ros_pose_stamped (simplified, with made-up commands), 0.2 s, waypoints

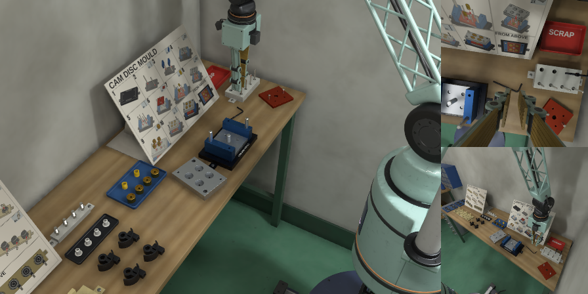R 689 -254 130, 0 2 -100, 0 -100 -2, 18. Camera 54 994 1122, 36 -64 -68, -87 -50 1
pose: {position: {x: 0.6890, y: -0.2537, z: 0.1299}, orientation: {x: -1.000, y: -0.002, z: 0.002, w: 0.009}}
gripper: {position: 0.0184}

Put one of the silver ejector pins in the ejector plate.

pose: {position: {x: 0.7068, y: -0.3054, z: 0.1172}, orientation: {x: -1.000, y: -0.001, z: -0.002, w: -0.001}}
